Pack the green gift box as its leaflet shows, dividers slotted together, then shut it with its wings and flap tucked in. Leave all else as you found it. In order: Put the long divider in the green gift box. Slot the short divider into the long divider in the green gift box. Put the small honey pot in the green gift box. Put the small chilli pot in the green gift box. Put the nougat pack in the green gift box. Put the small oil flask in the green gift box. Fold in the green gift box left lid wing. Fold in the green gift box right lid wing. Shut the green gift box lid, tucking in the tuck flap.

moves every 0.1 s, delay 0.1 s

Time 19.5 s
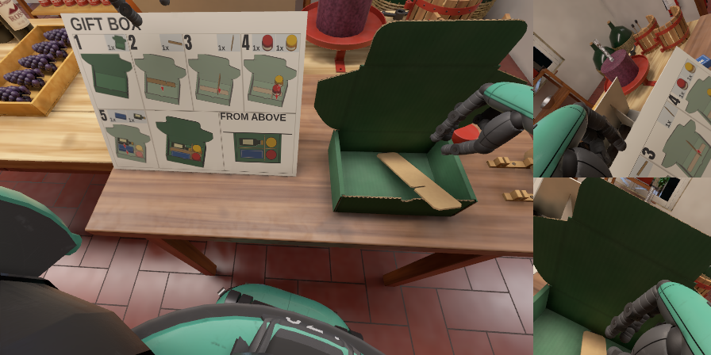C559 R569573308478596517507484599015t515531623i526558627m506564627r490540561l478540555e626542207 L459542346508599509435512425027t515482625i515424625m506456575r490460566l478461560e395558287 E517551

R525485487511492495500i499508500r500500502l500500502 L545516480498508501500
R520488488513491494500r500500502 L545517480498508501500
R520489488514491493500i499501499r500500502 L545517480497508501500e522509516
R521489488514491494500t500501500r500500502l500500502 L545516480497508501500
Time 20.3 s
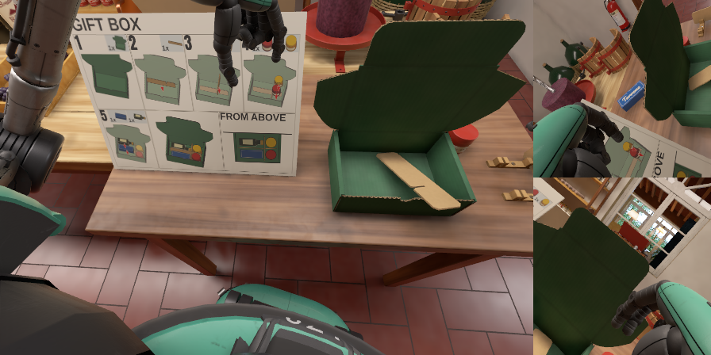C559 R590562298489587547477451584030t515524624i524569625m506569625r490541566l479539559e608489185 L497556329504600501419503442043t515493625i515414625m506456575r490460566l478461560e411563299 E517551

R529488484514490494500e487487498 L547516480498508501500
R531487484514491494500e493495496 L547516480497509501500
R528488485512491494500 L546517480497510501500
R523491488510493495500 L546518482497510502500
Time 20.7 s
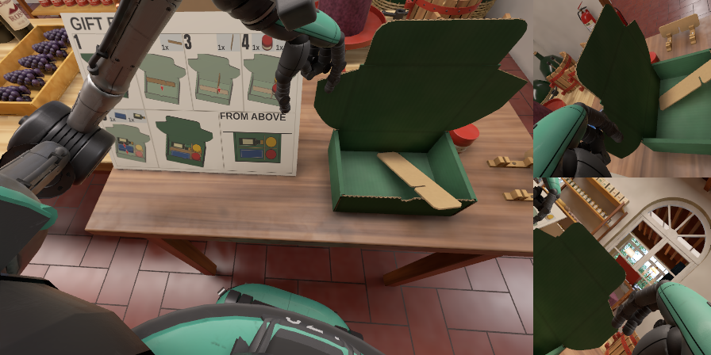C559 R603556292489577563461439568030t515524624i524569625m506569625r490541566l479539560e602482184 L517563320501600496412499453043t515493625i516414625m506456575r490460566l478461560e426566305 E517551

R513495493506496497500 L546519484497511502500
R505498498 L546520485497512501500
L546520486497511501500
L546522488498508501500
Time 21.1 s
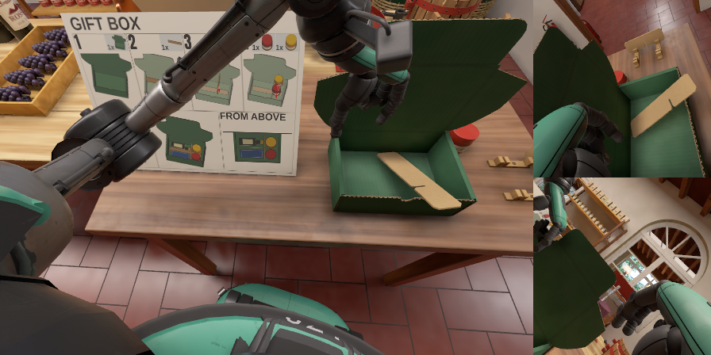C559 R608553290489573568455435561030t515524624i524569625m506569625r490541566l479539560e602483183 L536571313496600492405494469043t515493625i516414625m506456575r490460566l478461560e442568307 E517551

L546523491499506500500
L546524494499505500500
L544526499498505500500
L541527503498506500500
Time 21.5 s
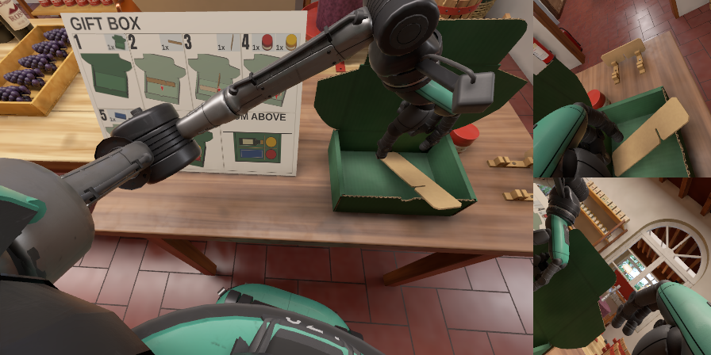C559 R608553290489573568455436562030t515524624i524569625m506569625r490541566l479539560e602483183 L556582309493599490403491478043t515493625i516414625m506456575r490460566l478461560e458569306 E517551

L533524506499505500500
L523518507499504499500
L511509505
L503503502500500499500
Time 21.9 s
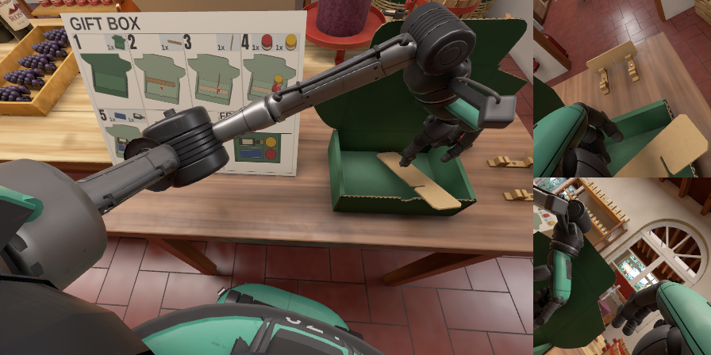C559 R608554290489573568455436562030t515524624i524569625m506569625r490541566l479539560e602483183 L569591311491599488402490486043t515493625i516414625m506456575r490460566l478461560e470568303 E517551

hold
hold
hold
L499501500
L498508499500500498500
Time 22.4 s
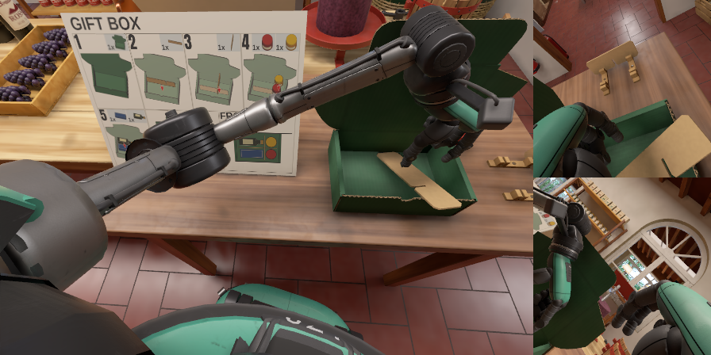C559 R608553290489573568455436562030t515524624i524569625m506569625r490541566l479539560e602483183 L569591311492599488402490485043t515493625i516414625m506456575r490460566l478461560e470568303 E517551

L497516498501500497500
L497520498
L498520499
R500500500 L500517500
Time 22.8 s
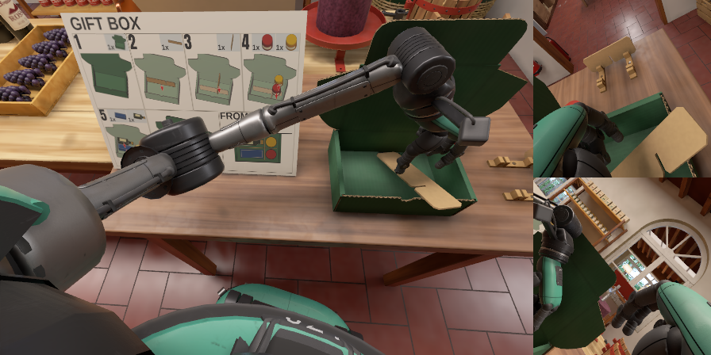C559 R608553290488573568455436562030t515524624i524569625m506569625r490541566l479539560e602483183 L569597310495599489401493485043t515493625i516414625m506456575r490460566l478461560e467572302 E517551

L500514500
L500508500
hold
hold
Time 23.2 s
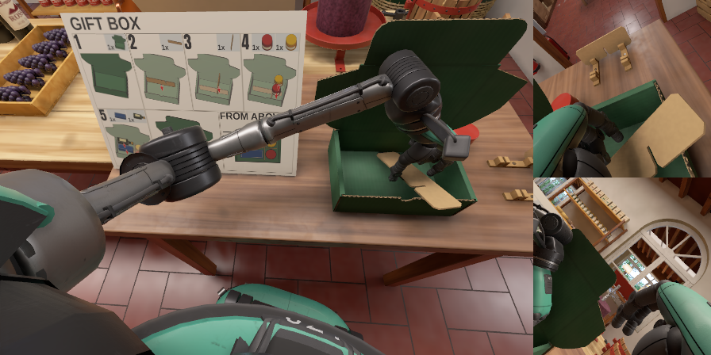C559 R608554290489573568455436562030t515524624i524569625m506569625r490541566l479539560e602483183 L569603310495599489401493485043t515493625i516414625m506456575r490460566l478461560e466574300 E517551

hold
L500500499t500496500i500505500
L500500498
Li500505500
Lt500497500i500505500
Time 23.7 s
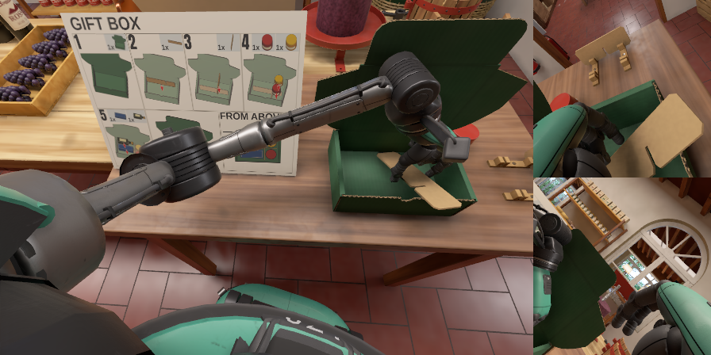C559 R608554290489573568455436562030t515524624i524569625m506569625r490541566l479539560e602483183 L569603310495599489401493485037t515490625i516418625m506456575r490460566l478461560e466574300 E517551

L500500500i500505500
Lt500497500i500505500
Lt500497500i500505500
Lt500496500i500505500
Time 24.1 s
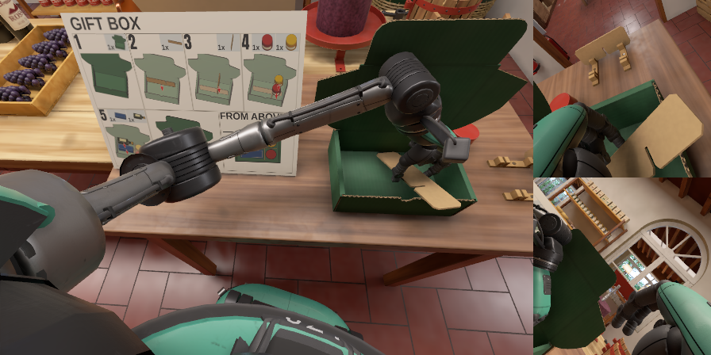C559 R608554290488573568455436562030t515524624i524569625m506569625r490541566l479539560e602483183 L569603310495599489401493485032t515487625i516424626m506456575r490460566l478461560e466574300 E517551

Lt500498500i500502500m500500499r500500499l501500499
Lt500493499i500506499m500500498r500500498l501500498
Lt501489498i501510498m500500497r500500497l501500497
Lt501489498i501511498m500500497r500500497
Lt501488499i501512498m500500497r500500497l501500497
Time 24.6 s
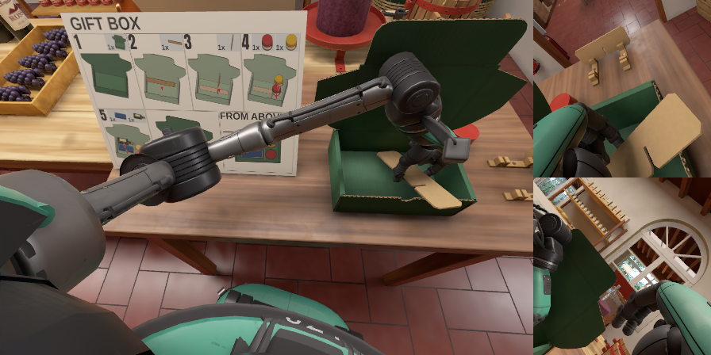C559 R608554290488573568455436562030t515524624i524569625m506569625r490541566l479539560e602483183 L569603310495599489401493485024t516482624i516429625m506456572r490460564l479461558e466574300 E517551

Lt500491499i500508499m500500497r500500497
L500499500t500495500i500504500m500500497r500500497l500500498
L500494498t500498500i500501500m500500497r500500497l500500498
L500489497t500498500m500500497r499499498l500499498
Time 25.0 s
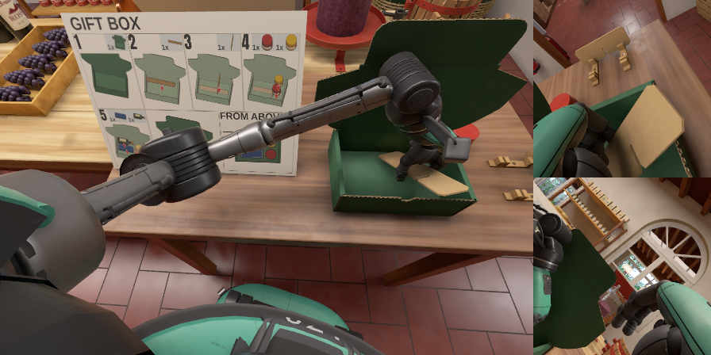C559 R608554290488573568455436562030t515524624i524569625m506569625r490541566l479539560e602483183 L569603310495599489401493485019t516479624i516433625m506456568r491460560l479461555e466574300 E517551

L500484496l500499499
L500480495t500496500i500504500r500498500l500499500
L499478495
L499479495
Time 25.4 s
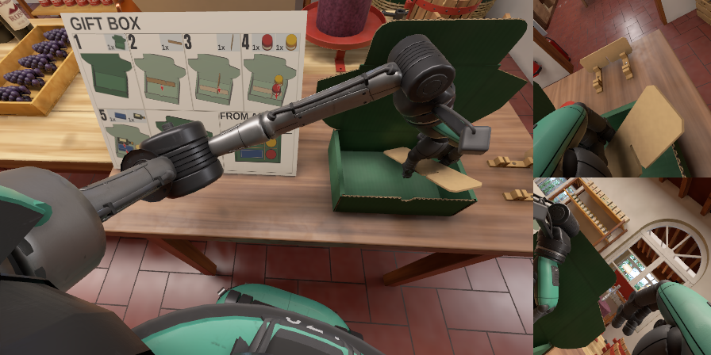C559 R608554290488573568455436562030t515524624i524569625m506569625r490541566l479539560e602483183 L569596308495599489401493485020t515479624i516432625m506456566r490459559l479460554e467572301 E517551

L500482495
L500485496
L500491498t500495499m500500501
hold
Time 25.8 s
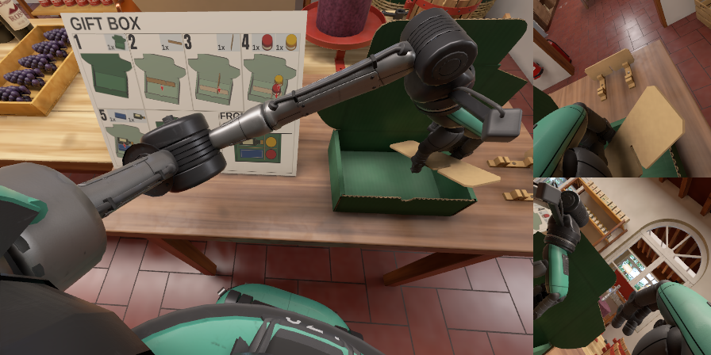C559 R608554290488573568455436562030t515524624i524569625m506569625r490541566l479539560e602483183 L568588306495599489401493485020t515480625i515432625m506456566r490458559l479460554e469570303 E517551

L499499500
hold
Rt500502500i500498500m500498500 L500499500499499500500
Rt500503500i500499500m500499500 L502498500496494503500
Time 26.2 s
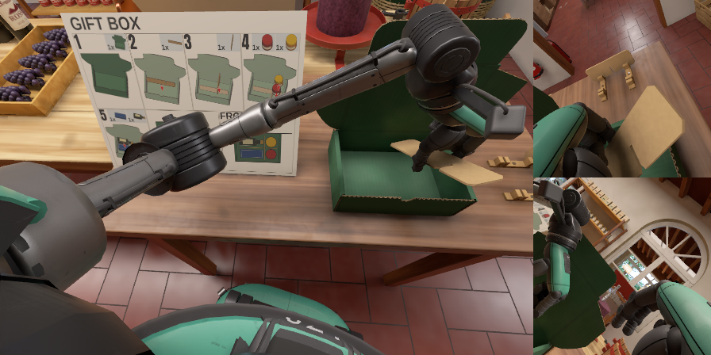C559 R608554290488573568455436562030t515524624i524569625m506569625r490541566l479539560e602483183 L568588306495599489401493485020t515479624i515432625m506456566r490458559l479460554e469570303 E517551

Rt501512498i499495499m500495499r500500498l500500498 L504496499494488505500
Rt500499500i500501500m500501500r500499500l500499500 L505494499493486506500
Rt500507498i500496499m500496499r500500499l500500499 L505494499493485507500e511487503
Rt499496501i500500501m500500501r500500501l500500501 L505494499492485507500e509482507
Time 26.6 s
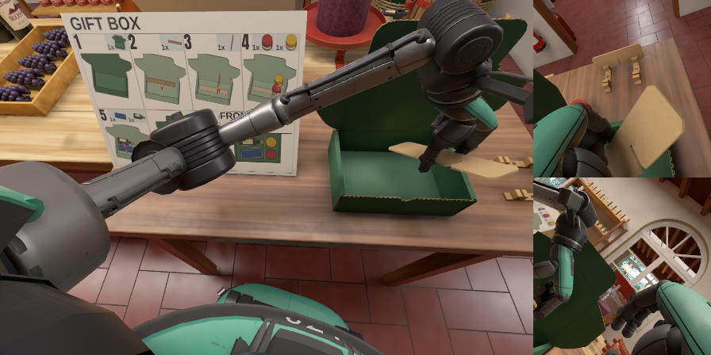C559 R608554290489573568455436562022t515529623i523566625m506567625r490540565l479539559e602483183 L570586306490597478406484470020t515479624i515432625m506456566r490458559l479460554e473568302 E517551

Rt500503500i500499500m500499500 L504495499492485507500e507482507
Rt501509498i499496499m500496499r500500497l500500498 L504495499492486506500e507483506
Rt500497501i500501501m500501501r500500501l501500500 L504494499493486506500e507482506
Ri500502501m500502501r500500501l500500501 L504494499493485507500e508481505
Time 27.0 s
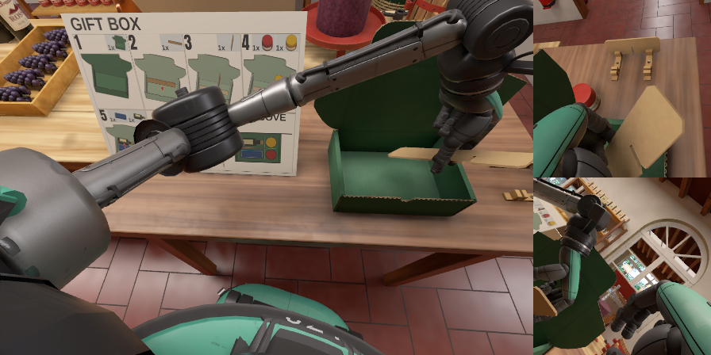C559 R608554290489573568455436562013t516535622i523563624m506563624r490540564l478539558e602483183 L572584305487593465417471453020t515479624i515432625m506456566r490458559l479460554e476561305 E517551

Ri501503501 L504494499492485507500e508482504
L504494499492485506500e508482503
L504495499492485506500e507483503
L503495499492486507500e507482502
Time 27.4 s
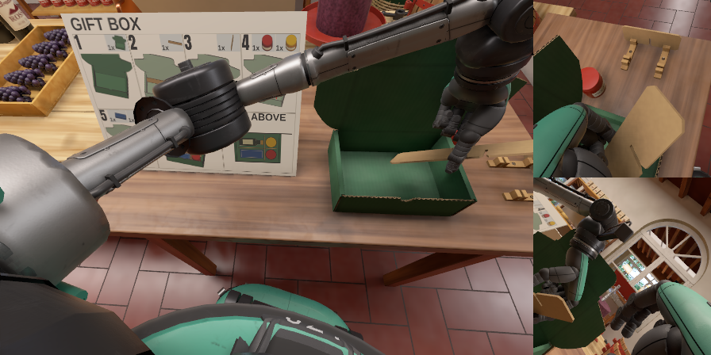C559 R608554290489573568455436562024t515527625i524566626m506566625r490540566l478539560e602484183 L573582304488587451433457439020t515479624i515432625m506456566r490458559l479460554e480553307 E517551

L503495499492486507500e508483501
L504494499493486506500e507483500
L503495499493485506500e507484501
L503494499492485507500e507485499
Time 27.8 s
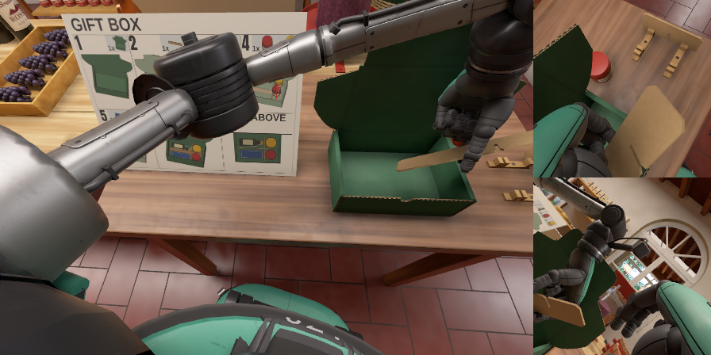C559 R608554290489573568455436562024t515527625i524566626m506566625r490540566l478539560e603484183 L575580303492579440452444433020t515479624i515432625m506456566r490458559l479460554e483546307 E517551

L503495499492486507500e508485499
L503494499493486506500e507485499
R499500501 L503495499493485507500e506486498
R493500504502498499500 L503495498492485507500e507486497
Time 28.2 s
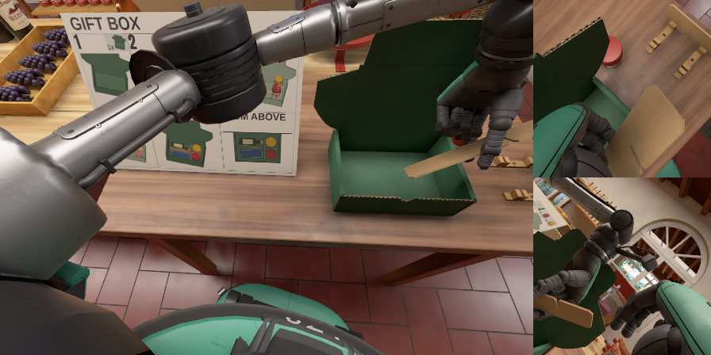C559 R608554290489573568455436562024t515527625i524566626m506566625r490540566l478539560e602483183 L576577302499571430474432431020t515479624i515432625m506456566r490458559l479460554e486539307 E517551

R486502507504496498500 L503495498492486506500e506488497
R483502510505495498500 L503494499492486506500e506488497
R482502511505495498500 L502495498492485507500e506489497
R482503511505495497500 L502495499492485507500e506489497
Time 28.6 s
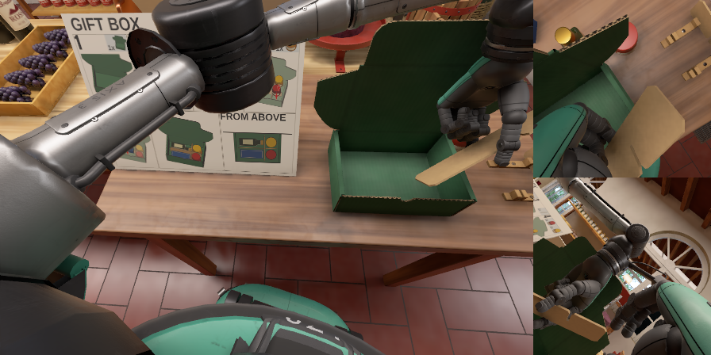C559 R602554293486569571450433555024t515527625i524566626m506566625r490540566l478539560e605487183 L578575301509563423496423437020t515479624i515432625m506456566r490458559l479460554e489533306 E517551

R482502510505494497500 L502495499493487506500e505490497
R485502508505495498500 L502497499496492504500
R489501506504497499500
R493500504502498499500
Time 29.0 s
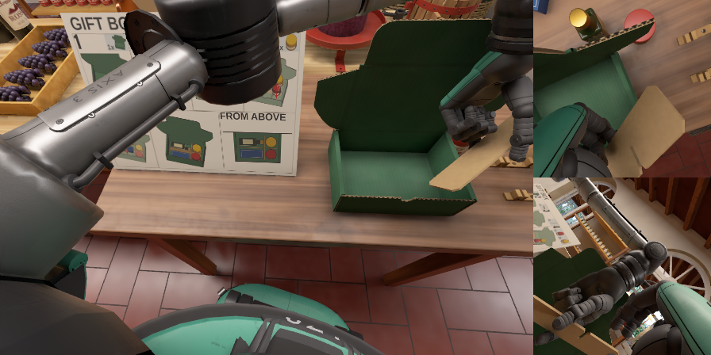C559 R595555298483565575444432547024t515527625i524566626m506566625r490540566l478539560e610492184 L579573301517557420512418444020t515479624i515432625m506456566r490458559l479460554e491529305 E517551

hold
hold
hold
R501503507t500503500i500498500m500499500
R501506515499500500500t501508498i499495499m500496499r500500499l501500499
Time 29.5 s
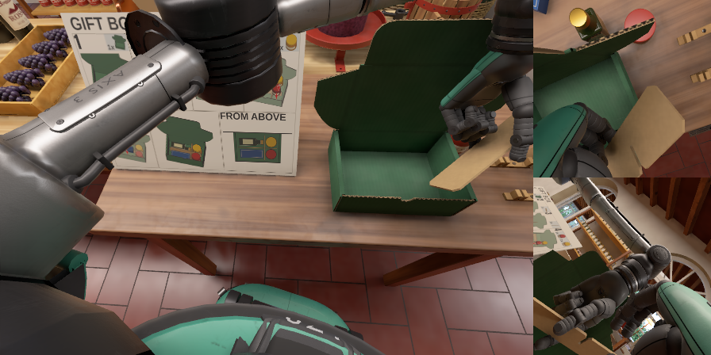C559 R594555298483564575443432545024t515527625i524566626m506566625r490540566l478539560e611494185 L579573301516558420512418444020t515479624i515432625m506456566r490458559l479460554e491530304 E517551

R501508517t500503500i500498500m500499500r499500500l501500500
R500508515t500507498i500496499m500497499r500500499l500500499
R498508512t499498500i500501500m500499500r500500501l500500501
R497508510i500501500
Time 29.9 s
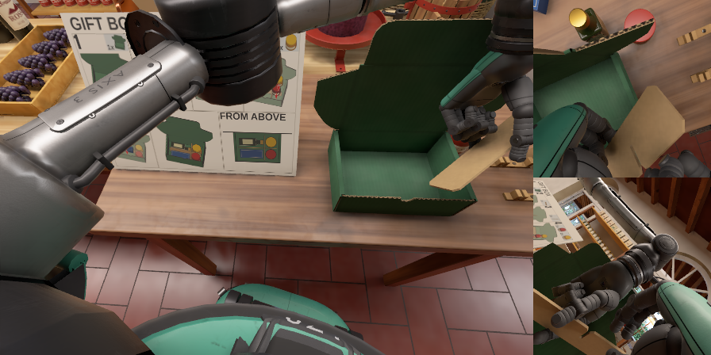C559 R594559305483565574443432546015t515533624i524563625m506564625r490540566l479539559e616500189 L579573301516558420512418444020t515479624i515432625m506456566r490458559l479460554e491530304 E517551

R498507510t500496501
R498507509
R499504505
hold
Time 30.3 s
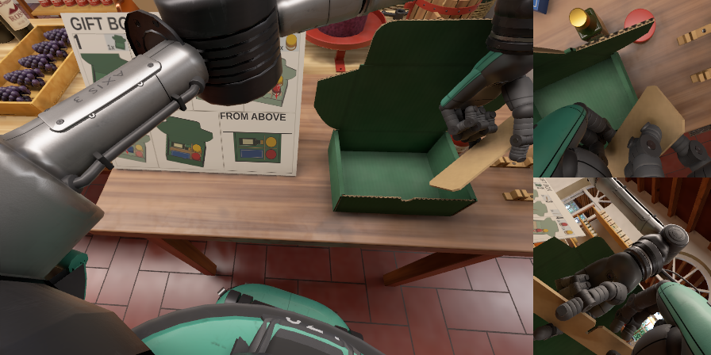C559 R593562309483565574443432546018t515530624i524563625m506563625r490540566l479539560e620506192 L579573301516558420511418444020t515479624i515432625m506456566r490458559l479460554e491530304 E517551

hold
hold
hold
Rt500502500i500498500m500498500
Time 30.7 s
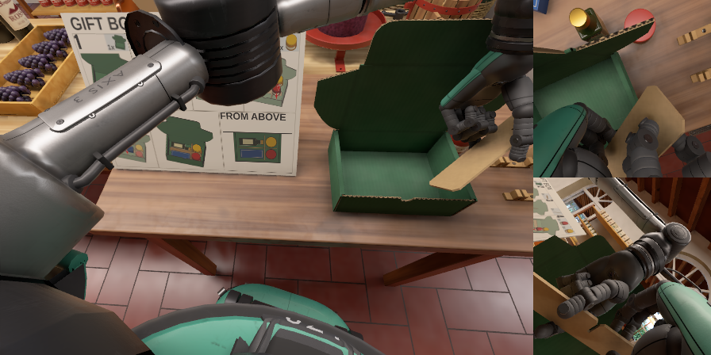C559 R593562310483565574443432546018t515530624i524563625m506563625r490540566l479539560e620507192 L579573301516558420511418444020t515479624i515432625m506456566r490458559l479460554e491530304 E517551

Rt500504500i500496500m500496500
Rt500504500i500496500m500496500
Rt500504500i500495500m500496500
Rt500504500i500495500m500496500
Rt500504500i500495500m500496500
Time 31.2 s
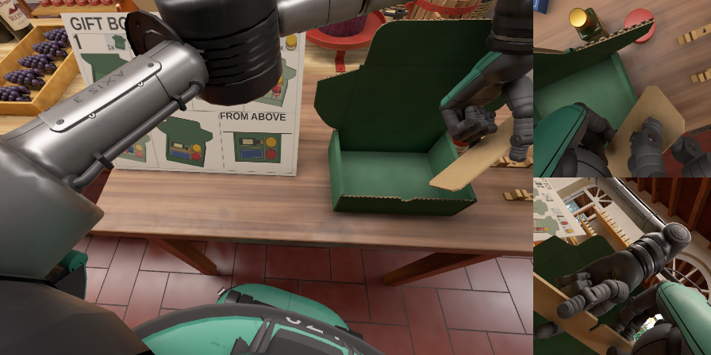C559 R593562310483565574443432546008t515535624i524558625m506558625r490540566l479539560e620507192 L579573301516558420511418444020t515479624i515432625m506456566r490458559l479460554e491530304 E517551

Rt500504500i500495500m500496500
Rt500504500i500495500m500496500
Rt500499500i500497500m500498500
Rt501513495i498494497m500495497r500500498l500500498
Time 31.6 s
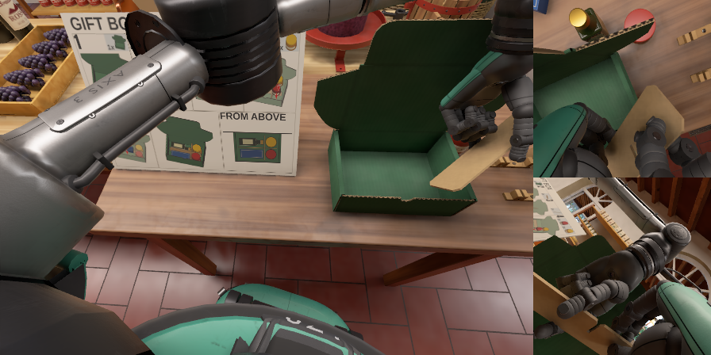C559 R593562310483565574443432546001t515538625i524553626m506554626r490540566l479539560e620507192 L579573301516558420511418444020t515479624i515432625m506456566r490458559l479460554e491530304 E517551

Rt503527487i496488494m499489493r500500497
Rt505536480i496484491m499485490r500500497l501500497
Rt505534481r500500497
Rt506533482i499482491m500485491r500500497l501501497 Lt499495499i501505499
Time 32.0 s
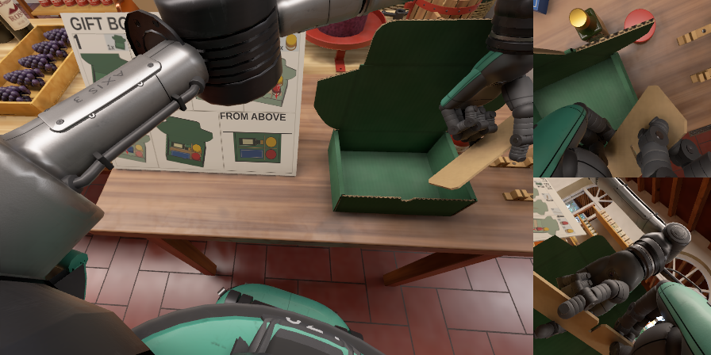C559 R593562310483565574443432546000t514541623i518553625m505552624r490540563l479539557e620507192 L579573301516558420511418444018t515478624i516434625m506456566r490458559l479460554e491530304 E517551

Ri502481491m500486492r500500497 Li500504499
Rr500500497l500500498 Lt499496500i500505499
R499500500t504532482i498482491r500501497l500500498 Lt500495500i500505499m500499499r499500499l500500499
Lt501494499i501506499m500499498r499500498l500499499
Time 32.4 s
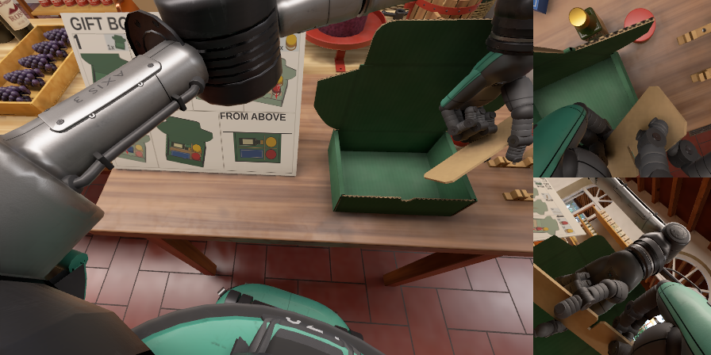C559 R593562310483565574443432546000t516541623i523553625m507552624r490540560l479540554e620507192 L579573301516558420511418444015t514476624i515436624m506456566r490458559l479460554e491530304 E517551

Ri496483492r500501498l500501498 Lt501492499i501507499m500499498r500499498l500499498
Lt501494499i501506499
Lt500498500i500501500m500500501r500500501l500501500
Rt502532483i496482491r500501499l500501499 Lt500501500i500499500l500501501
Lt500502500i500498500
Lt500502500i500499500
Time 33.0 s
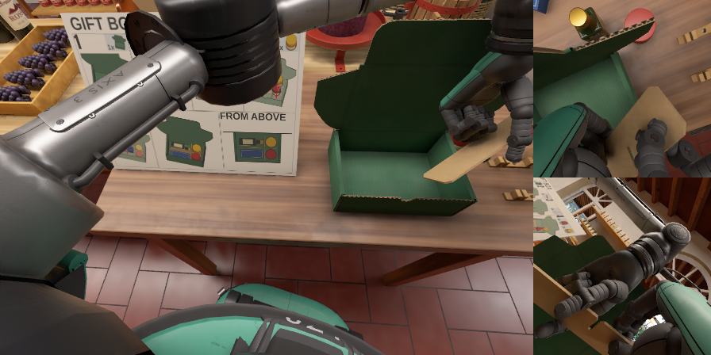C559 R593562310483565574443432546000t516541623i524553625m507552624r490541557l478541552e620507192 L579573301517557420511418444017t514477624i516434625m506455565r490458558l478459552e491530305 E517551

Ri494484492r499501499l500500499 Lt500502500i500498500
Lt500505500i499493500m500501501r500501501l501500501
Lt501512500i499485500m500501505r500500502
Lt501517500i499482500m500500506r500500502l500500502
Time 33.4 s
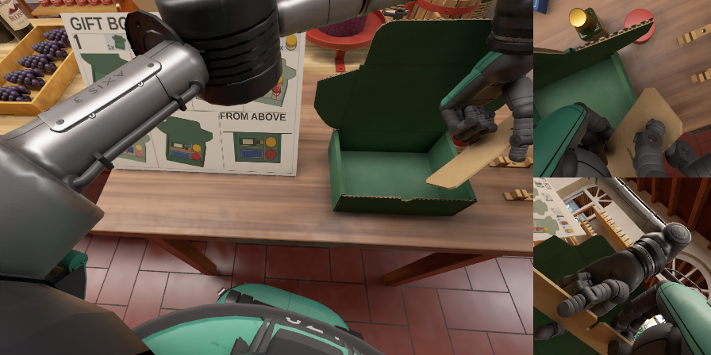C559 R593563310483565574443432546000t517541623i525552625m508552624r490543556l478542551e620507192 L579573301517558420511418444022t514480624i515431625m506456566r490458559l478460553e491530304 E517551

Lt501512500i500486500m500500506r500500502l501502503
Lt500505500r500500502l501502503
Lr500500502l501501503
Lm500500501r500500502
